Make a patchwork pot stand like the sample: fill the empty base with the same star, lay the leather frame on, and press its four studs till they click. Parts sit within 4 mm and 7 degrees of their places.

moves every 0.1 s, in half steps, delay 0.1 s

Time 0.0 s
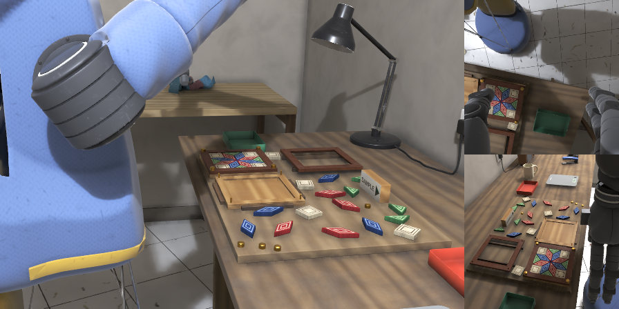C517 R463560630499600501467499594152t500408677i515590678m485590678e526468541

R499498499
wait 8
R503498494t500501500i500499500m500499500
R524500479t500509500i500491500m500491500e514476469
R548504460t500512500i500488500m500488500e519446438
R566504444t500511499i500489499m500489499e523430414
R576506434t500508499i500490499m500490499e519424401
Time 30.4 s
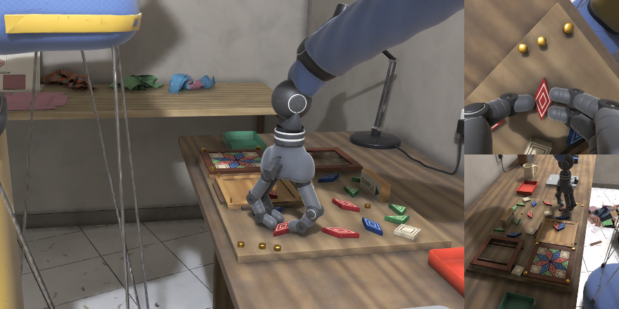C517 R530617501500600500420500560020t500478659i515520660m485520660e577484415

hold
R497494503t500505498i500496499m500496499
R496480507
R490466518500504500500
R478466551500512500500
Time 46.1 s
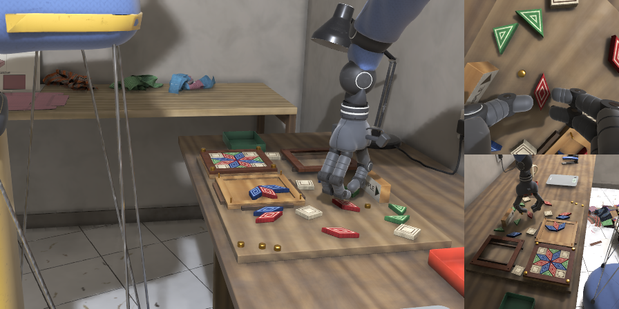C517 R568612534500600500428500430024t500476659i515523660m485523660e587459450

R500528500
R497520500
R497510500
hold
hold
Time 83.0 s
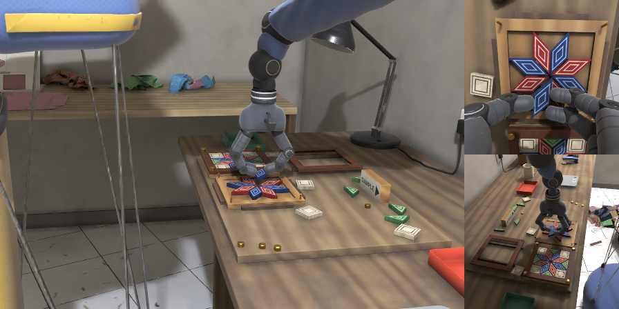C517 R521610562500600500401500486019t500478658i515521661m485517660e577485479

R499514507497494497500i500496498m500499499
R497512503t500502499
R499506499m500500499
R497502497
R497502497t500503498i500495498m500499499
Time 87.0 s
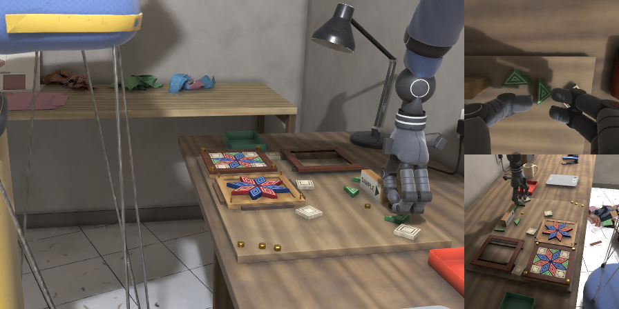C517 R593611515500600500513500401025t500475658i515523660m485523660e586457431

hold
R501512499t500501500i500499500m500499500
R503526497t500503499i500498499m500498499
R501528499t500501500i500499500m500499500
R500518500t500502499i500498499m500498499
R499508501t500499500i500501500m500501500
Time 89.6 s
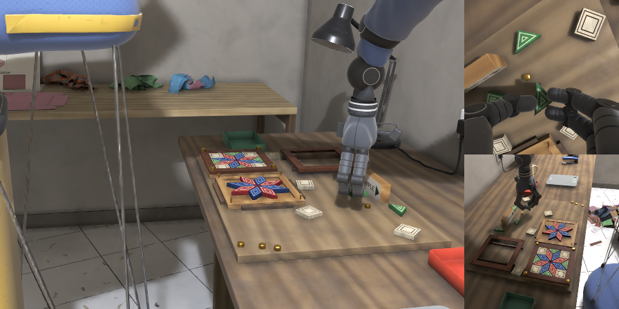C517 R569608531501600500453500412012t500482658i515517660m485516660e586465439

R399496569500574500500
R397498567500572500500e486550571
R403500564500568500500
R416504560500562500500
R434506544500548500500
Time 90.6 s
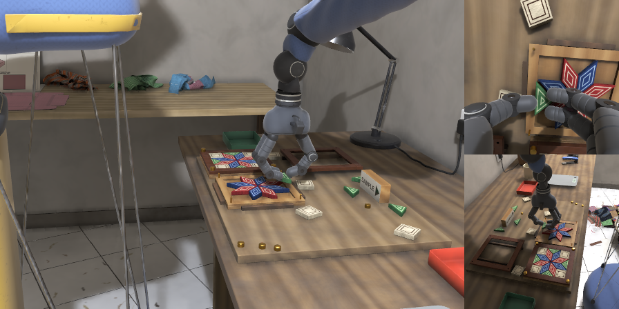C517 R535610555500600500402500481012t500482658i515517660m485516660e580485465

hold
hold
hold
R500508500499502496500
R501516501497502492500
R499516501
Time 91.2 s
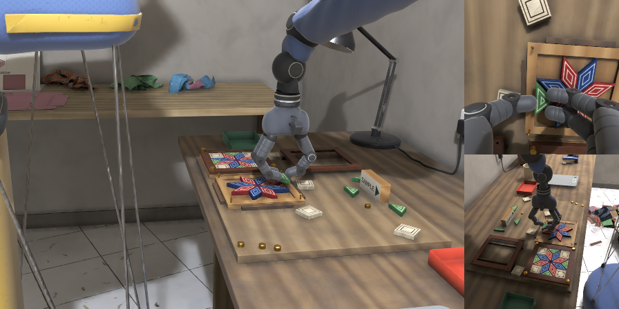C517 R535611556501600500402501482012t500482658i515517660m485516660e579486467

R496508501
R496504499
R497502500
hold
hold
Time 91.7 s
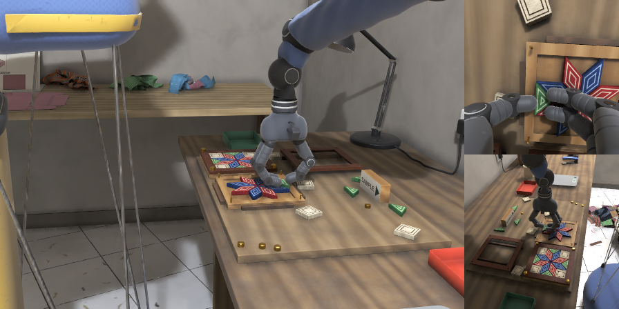C517 R535614555503600499402503482012t500482658i515517660m485516660e579488468

hold
Rt500502499i500498499m500498499
Rt500501500i500499500m500499500
Rt500498500i500502500m500502500
Rt500497500i500503500m500503500
Rm500504500
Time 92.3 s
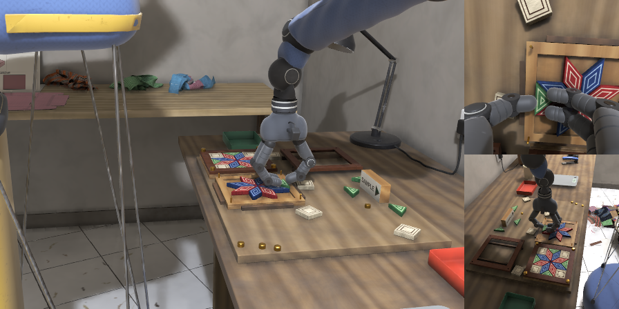C517 R535614556503600499402503482014t500481659i515517660m485517660e579488468

hold
hold
hold
R500490494500498500500
R503476486500494500500
R511472460500486500500
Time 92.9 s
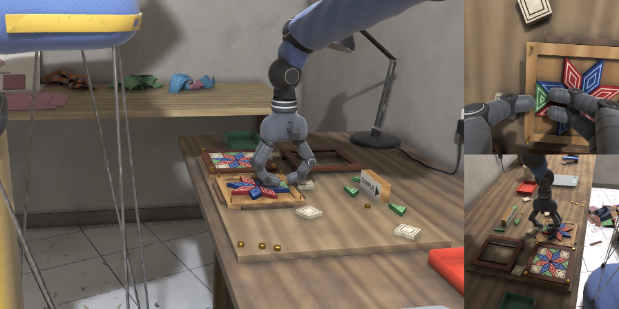C517 R535613555503600499402503482019t500479659i515520660m485520660e579487468

R522480429500474503500e519466423
R529490408500468503500e518466399
R533496401500466503500e512472388
R528502409499468504500e506478397
R523504425499472504500e502482415
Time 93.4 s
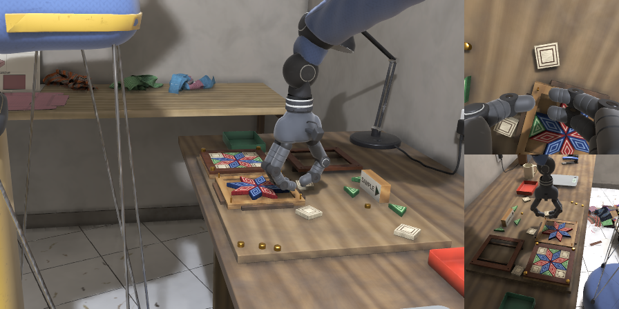C517 R541609535502600500409502459019t500478659i515520660m485520660e583479447

R515504448500480503500e498488439
R510504470499490501500
R503502486500494500500
R501502493
R500500494
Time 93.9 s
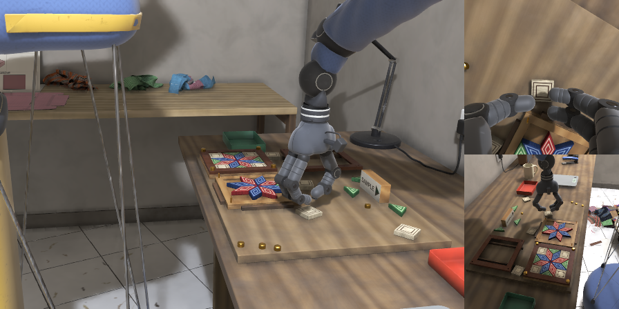C517 R546611522500600500417500444019t500478659i515520660m485520660e583476433

hold
R499498499
hold
hold
hold
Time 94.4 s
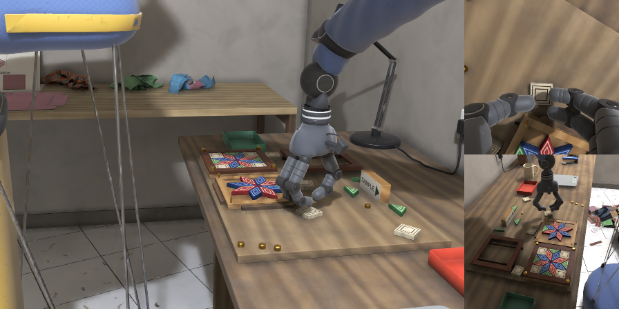C517 R546611521500600500417500444019t500478659i515520660m485520660e583477432

R497504503500498500500t500492500i500508500m500507500
R497510503t500488501i500512500m500511500
R497512500t500490500
R497512500
R499512501
R497512503
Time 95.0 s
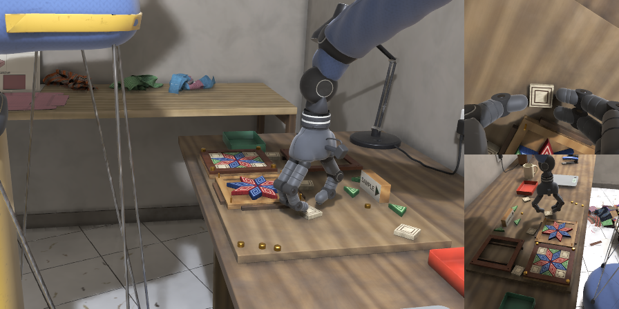C517 R546614521500600500418500443041t500467659i515531660m485530661e582478432

R496512501
R497510500
R499504501
R499500501
hold
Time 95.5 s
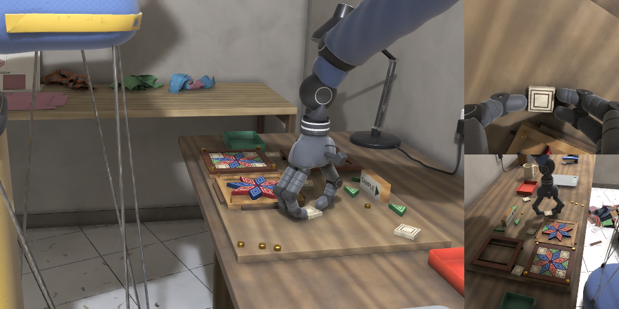C517 R546617522500600500418500443042t500467659i515532660m485531661e581481433

hold
Rt500506500i500496500m500495500
Rt500507500i500495500
Ri500495500m500494500
Rt500498500i500495500m500499500
Rt500499499i500499499m500498499
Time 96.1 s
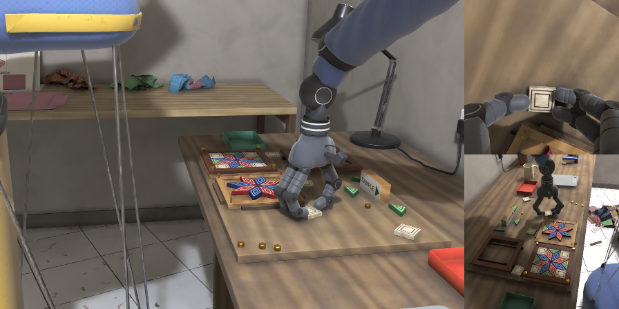C517 R546617522500600500418500443034t500471659i515528660m485527661e581481433

Rt500502498i500499499m500497498
R499494501
R496476504499502499500t500504499i500498500m500497499
R490458513499506499500t500504499m500496499
R472454545500524500500t500505499i500497499
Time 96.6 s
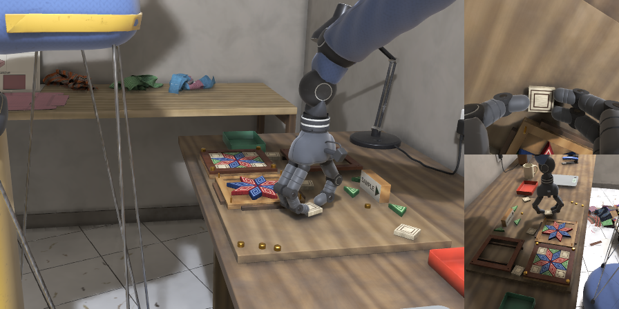C517 R546614522500600500417500445033t500471658i515527660m485526660e582480433

R455462574499542501500t500506498i500496498m500495498e505504572
R451478584497546500500e501516588
R457494575499542499500e494524578
R471504550500528500500
R485508524500514500500
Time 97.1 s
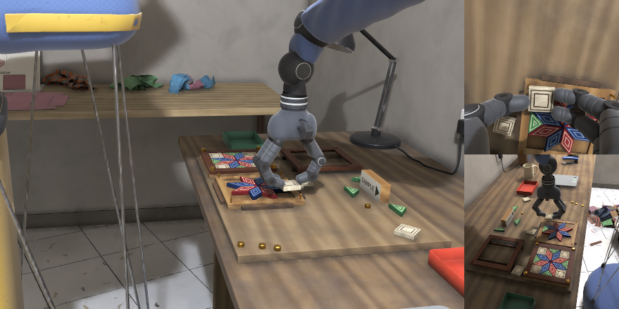C517 R535608540500600500403500477033t500471659i515526660m485526660e582481451

R493506510
R494504506500502500500
R494502506500502500500
hold
hold
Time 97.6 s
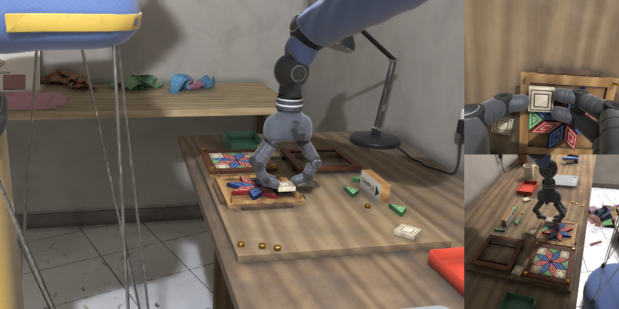C517 R534610543500600500402499481033t500471659i515526660m485526660e581484455

hold
hold
R500508500
R501518499501500501500
R499516501
R497508503
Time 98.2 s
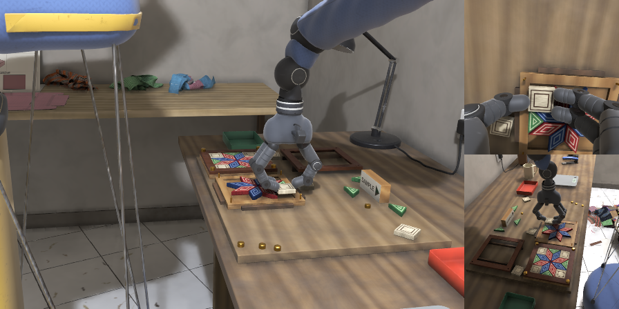C517 R534612542499600500402499481033t500471659i515526660m485526660e581486454

R497504503
R496504501
hold
hold
R499498501
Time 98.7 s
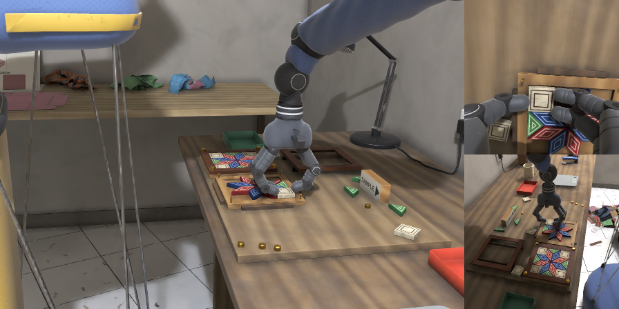C517 R534614543499600500402499481033t500471659i515526660m485526660e580487454

hold
Rt500504498i500497499m500496499
Rt500501500i500499500m500499500
Rt500499500i500501500m500501500
Rt500498500i500502500m500502500
Rt500497500i500503500m500503500
Rt500498500
hold
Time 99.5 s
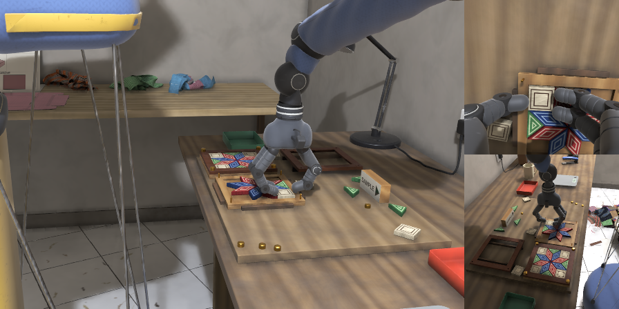C517 R534614543499600500402499481037t500469659i515529660m485528660e580487454

hold
R500496500
R511484497
R530472493
R564474487t500501500
R593484479500498500500
R610492477e511464452
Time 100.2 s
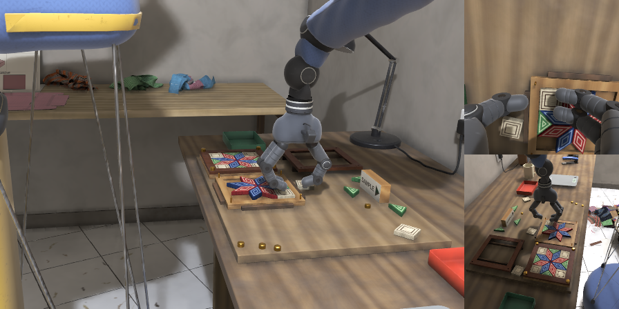C517 R542610541499600500402499481038t500468659i515529660m485529660e582483449

R617494475499498499500
R614496475499496499500
R616496476
R610498477501498499500
R606500475
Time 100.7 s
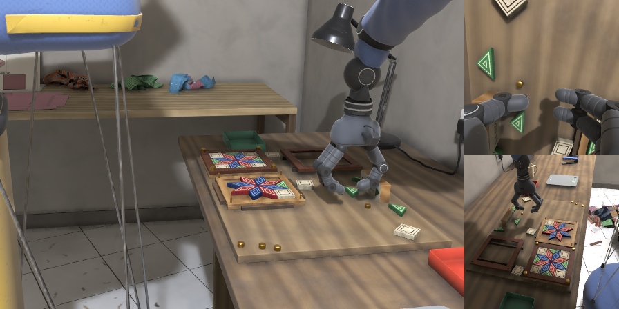C517 R573610534499600500402499479037t500469659i515529660m485529660e584475439

R593502479500498497500e503484491
R575502484
R548500491
R523502494
R510500499
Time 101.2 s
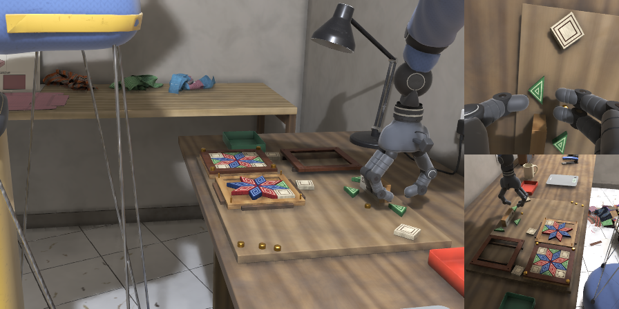C517 R597611529499600500403499477037t500469659i515529660m485529660e584471435

R504500499
R503498500
hold
hold
R499498501
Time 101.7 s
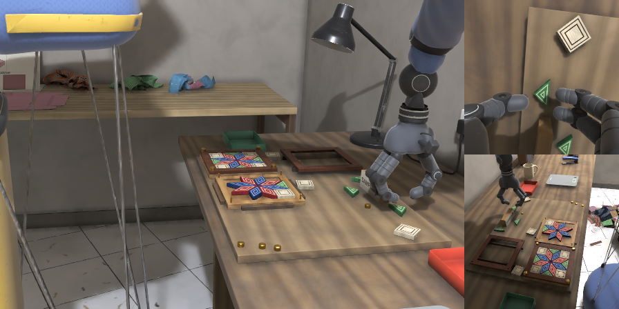C517 R599611528500600500403500477037t500469659i515529660m485529660e584471435

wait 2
R496512501500498500500t500504500i500496500m500496500
R496526501t500502499i500498499m500498499
R497528500t500503500i500497500m500497500
R500518500t500500499i500499500m500499500
R497510500t500502499i500498499m500498499
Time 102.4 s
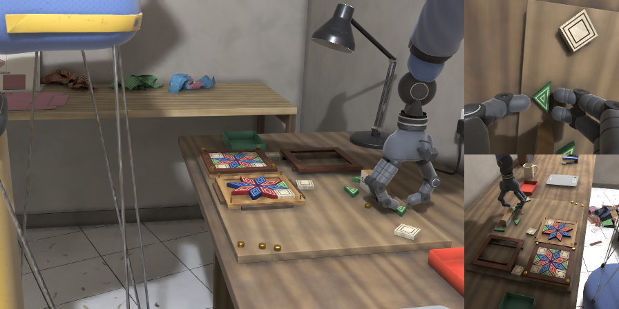C517 R599616528500600500403500477032t500472658i515527660m485527660e584474436

Rt500499500i500499500m500499500
Rt500501500i500498500m500498500
Rt500500501i500500501m500500501
Rt500503500i500497500m500497500
Rt500505500i500495500m500495500
Rm500495500
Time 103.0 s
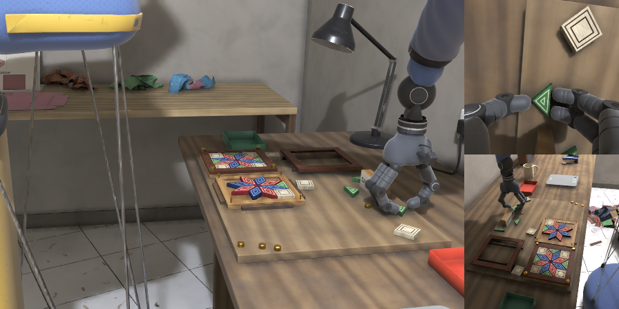C517 R599618528500600500403500477029t500473658i515525660m485525660e583475437

Rt500504500i500495500m500495500
Rt500498500i500499500m500499500
Rt500500499m500499499
Rt500502498i500498499m500498499
Ri500498499m500498499
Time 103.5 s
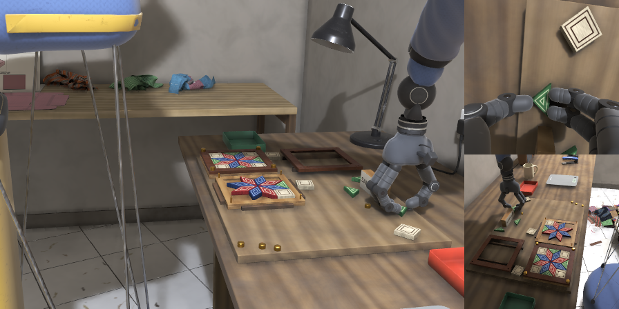C517 R599618528500600500403500477021t500476658i515520660m485520660e583475436

R496494501t500504499i500496499m500496499
R486480503500494500500t500505499
R468466504500482500500t500505498
R428466510500460500500t500506497i500495498m500495498
R388476516500438500500e506480514
R367484518500426500500e506482528
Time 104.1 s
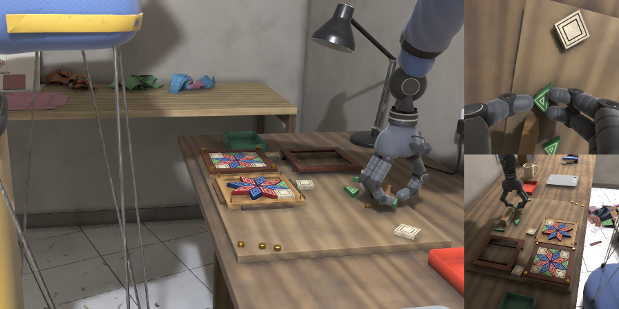C517 R591612529500600500408500462021t500476659i515520660m485519660e584472436

R363488519500424500500e505488538
R363490519499422501500
R362492518499422501500
R362494518499424501500
R364496518499424501500e498504574
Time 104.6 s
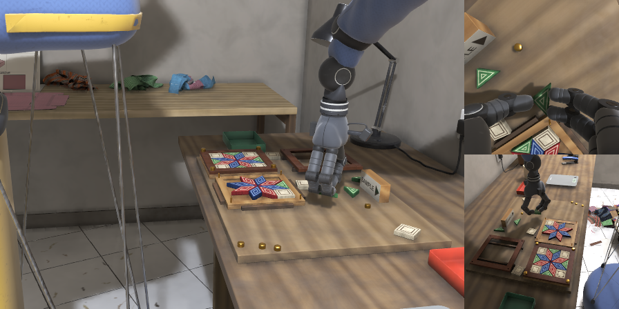C517 R554610534501600500457500410021t500476659i515520660m485519660e585469447

R379498518499432501500e496506572
R400498516499444501500e495510559
R432500509500464503500e495508537
R462502505499480501500
R482502502500490500500
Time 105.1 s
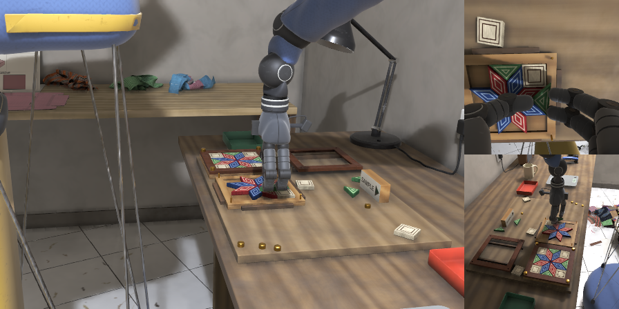C517 R525609538500600500512500401021t500476659i515520660m485519660e584470465

R487500502500494500500
R492498503
R494498503
R496498501500500500500
hold
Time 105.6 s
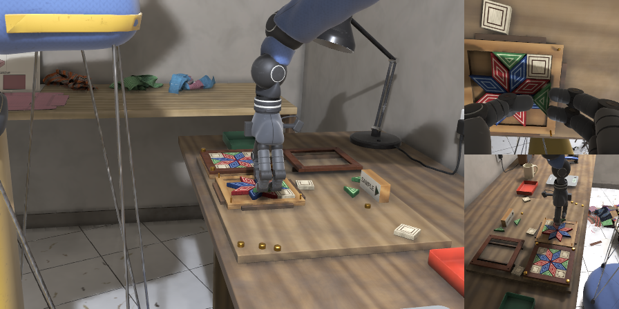C517 R522610539500600500518500402021t500476659i515520660m485519660e584471468

hold
R499498501
R499500501
R500508497503498500500
R500514494506496500500
R500514497
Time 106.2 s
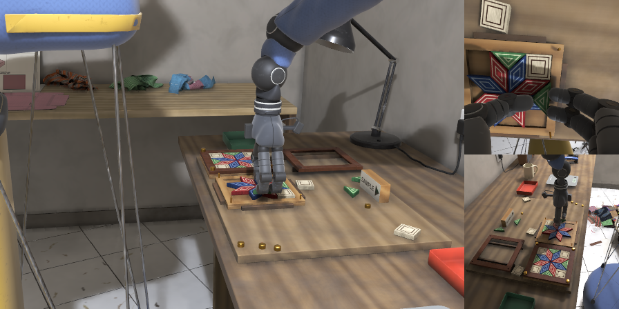C517 R522611538500600501519501402021t500476659i515520660m485519660e584472466

R500508500
R499504504
R497502506
R496502504
R496502501
